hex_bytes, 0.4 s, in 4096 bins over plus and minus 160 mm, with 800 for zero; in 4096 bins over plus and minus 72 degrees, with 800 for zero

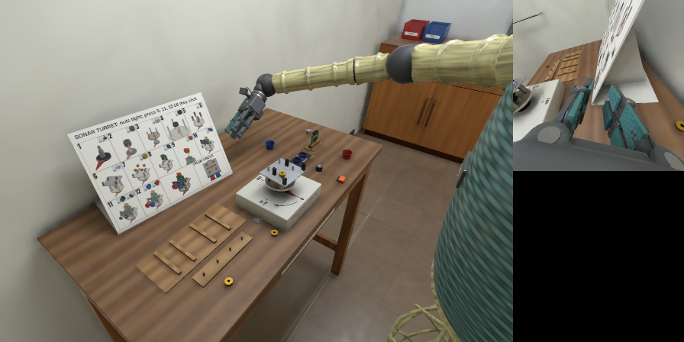R -78 518 949, -51 45 -73, -56 47 68, 28. Base. Camera 648, 0 59 81, 100 0 0

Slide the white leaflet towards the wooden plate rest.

82E88E90B8518257F8C097FE8007FE
